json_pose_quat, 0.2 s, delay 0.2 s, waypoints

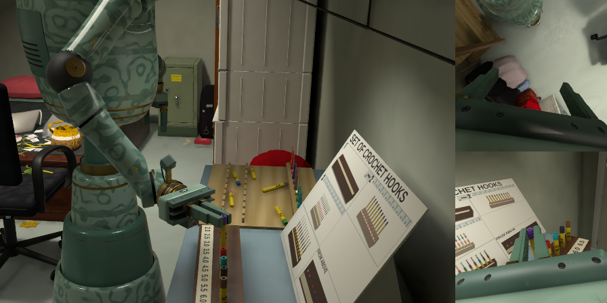R -58 -639 147, 13 -99 0, -99 -13 0, 11. L 300 211 83, 0 0 -100, 0 100 0, 110. Base. Camera -597 -1326 566, 59 74 -31, 78 -62 2
{"right": {"position": [-0.058, -0.639, 0.147], "rotation": [0.468, 0.531, -0.467, 0.531], "gripper": 0.011}, "left": {"position": [0.300, 0.211, 0.083], "rotation": [0.001, 0.000, -1.000, 0.000], "gripper": 0.110}, "base": [0.000, 0.000, 0.000]}

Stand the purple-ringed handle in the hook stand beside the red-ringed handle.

{"right": {"position": [-0.059, -0.641, 0.131], "rotation": [0.466, 0.530, -0.472, 0.529], "gripper": 0.000}, "left": {"position": [0.300, 0.210, 0.083]}, "base": [0.000, 0.000, 0.001]}
